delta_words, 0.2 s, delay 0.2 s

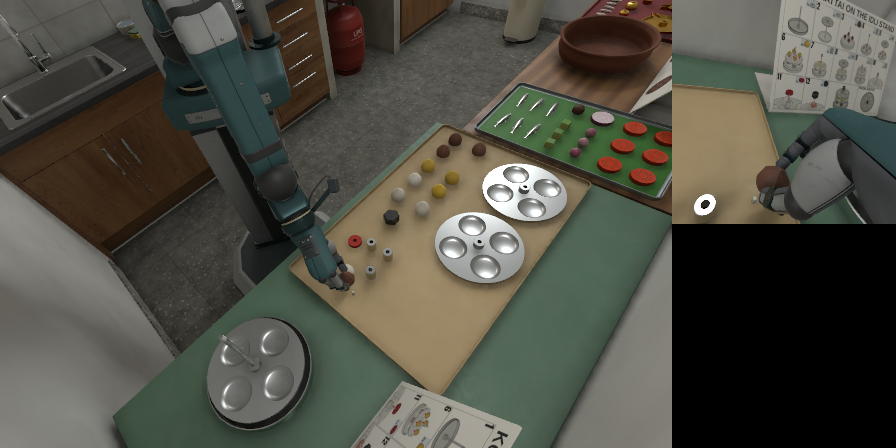R -71 616 332, 34 94 5, 12 1 -99, 14, tips 15 26 124, 15 65 125, 7 45 63. Camera 705, -11 79 60, 99 14 0

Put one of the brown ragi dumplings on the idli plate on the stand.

R left 100 near 33 cw 11 close 14t500510498i501489497m500500500
